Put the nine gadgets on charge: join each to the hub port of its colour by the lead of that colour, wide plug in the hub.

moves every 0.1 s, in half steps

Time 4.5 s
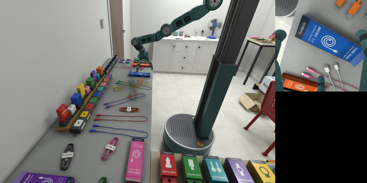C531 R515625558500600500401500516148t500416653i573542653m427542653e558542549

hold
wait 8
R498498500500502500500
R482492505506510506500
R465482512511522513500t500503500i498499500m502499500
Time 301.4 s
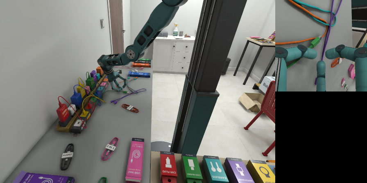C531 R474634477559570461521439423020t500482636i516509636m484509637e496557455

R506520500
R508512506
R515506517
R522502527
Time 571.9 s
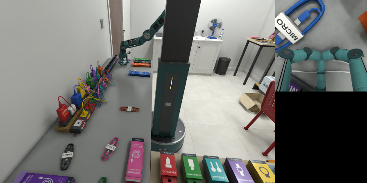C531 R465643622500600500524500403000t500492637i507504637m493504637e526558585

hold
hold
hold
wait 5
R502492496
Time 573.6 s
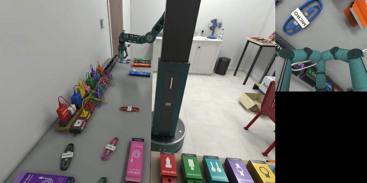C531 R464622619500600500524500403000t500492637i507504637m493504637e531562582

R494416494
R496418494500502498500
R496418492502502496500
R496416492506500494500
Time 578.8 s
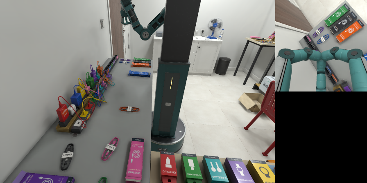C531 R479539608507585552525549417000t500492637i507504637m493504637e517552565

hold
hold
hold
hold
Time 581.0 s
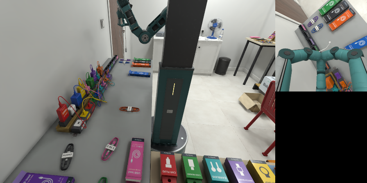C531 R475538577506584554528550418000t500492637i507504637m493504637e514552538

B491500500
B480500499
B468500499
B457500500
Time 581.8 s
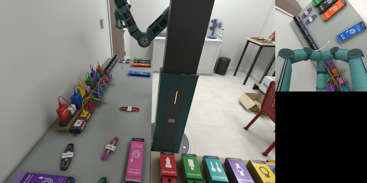C531 R472539549506585553528550418000t500492637i507504637m493504637e512552508

B429500501
B428500501
B428500501
B430500500
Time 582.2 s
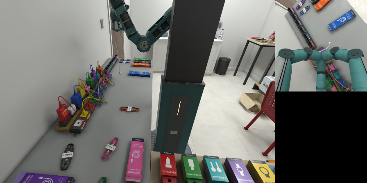C531 R470539519506585553528550418000t500492637i507504637m493504637e510552478

B435500500
B441500500
B448500500
B456500500
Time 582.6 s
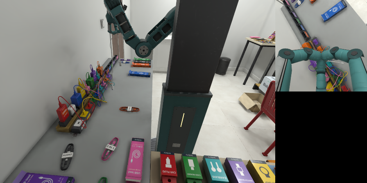C531 R468539495506585553528550418000t500492637i507504637m493504637e508552453

B465500500
B475500500
B486500500
B495500502
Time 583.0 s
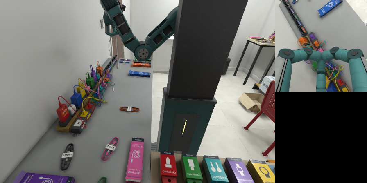C531 R467538483506584553528550418000t500492637i507504637m493504637e507552442

B500500508
B501500518
B500500529
B500500539
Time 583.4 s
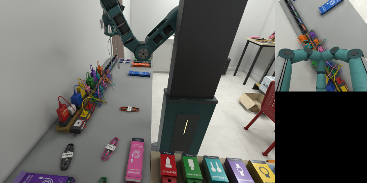C531 R465539481504585553531549419000t500492637i507504637m493504637e506552440

R499498490 B500500549
B500500557
R500500500 B500500565
B500500571
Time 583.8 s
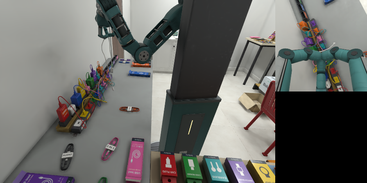C531 R458539463495585553544549425000t500492637i507504637m493504637e505552430

R500500500500498500500 B500500577
B500500580
B500500583
B500500585
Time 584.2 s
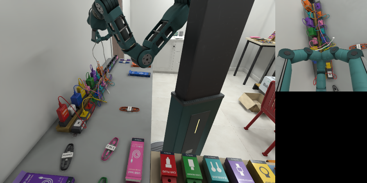C531 R452539437483585550560549437000t500492637i507504637m493504637e506552416

B500500586
B500500585
B500500582
B500500578
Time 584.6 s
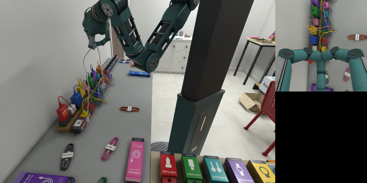C531 R453539410471585545573549454000t500492637i507504637m493504637e510552402

B500500573
B500500567
B500500560
B500500551
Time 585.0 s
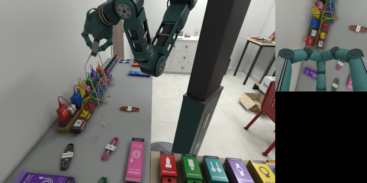C531 R459539389463585538581550469000t500492637i507504637m493504637e516552392

R498500502 B500500542
B500500532
B500500522
R500498502 B500500511
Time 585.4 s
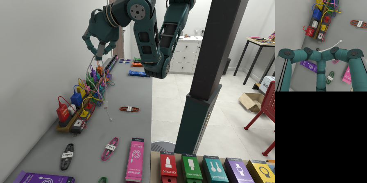C531 R463539378459585535584550477000t500492637i507504637m493504637e520552388

R500498504
hold
hold
R500500500500502500500
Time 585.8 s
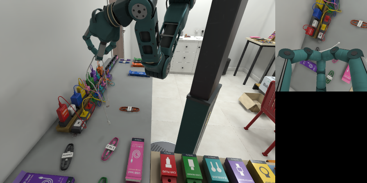C531 R463538378459585534584550478000t500492637i507504637m493504637e520552388

hold
hold
R500500500
hold
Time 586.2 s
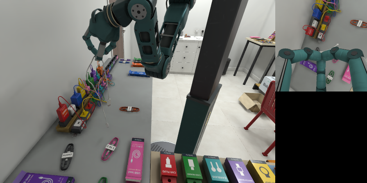C531 R463538378460585535584550477000t500492637i507504637m493504637e520552387

hold
hold
hold
hold
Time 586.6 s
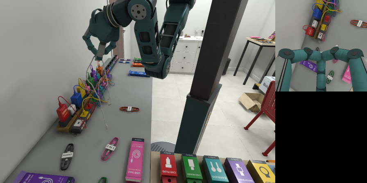C531 R463539378460585535584550477000t500492637i507504637m493504637e520552387

hold
hold
hold
hold
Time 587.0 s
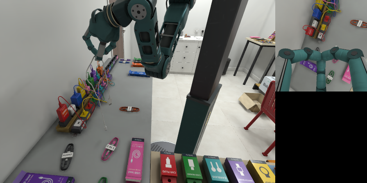C531 R463539378460585535584550477000t500492637i507504637m493504637e520552387

hold
hold
hold
hold
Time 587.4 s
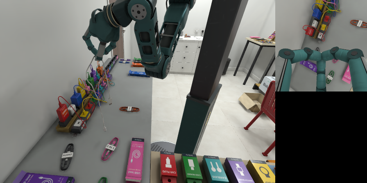C531 R463539378460585535584550477000t500492637i507504637m493504637e520552387

hold
hold
hold
hold
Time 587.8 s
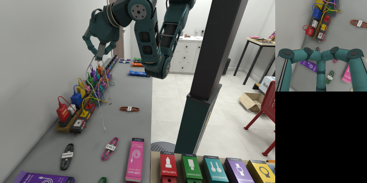C531 R463539378460585535584550477000t500492637i507504637m493504637e520552387

hold
hold
hold
hold
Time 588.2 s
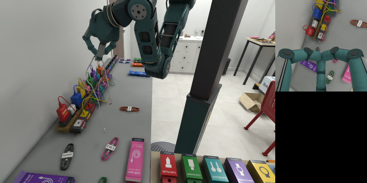C531 R463539378460585535584550477000t500492637i507504637m493504637e520552387

hold
hold
hold
hold
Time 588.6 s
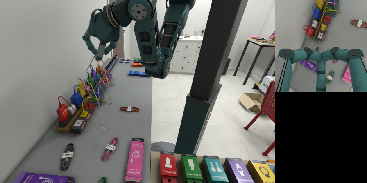C531 R463539378460585535584550477000t500492637i507504637m493504637e520552387

hold
hold
hold
hold
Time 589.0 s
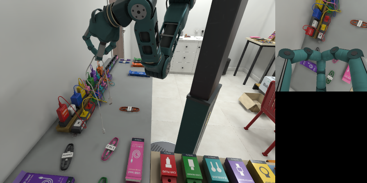C531 R463539378460585535584550477000t500492637i507504637m493504637e520552387

hold
R493506490500496494500
R485514479501494488500
R478522471503492484500
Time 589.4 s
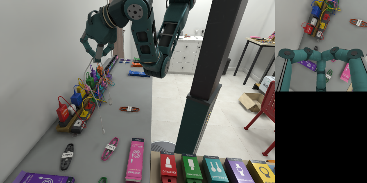C531 R461540376463586534587545479000t500492637i507504637m493504637e519551387

R476530467503492484500
R472538470503496486500
R473548480503502488500
R480558499502506492500
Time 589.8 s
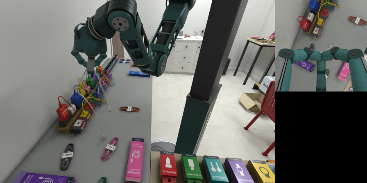C531 R456549370472589537591537482000t500492637i507504637m493504637e515549387

R487564519500510494500
R494568536500512492500
R497568546501512490500
R497568550503508486500
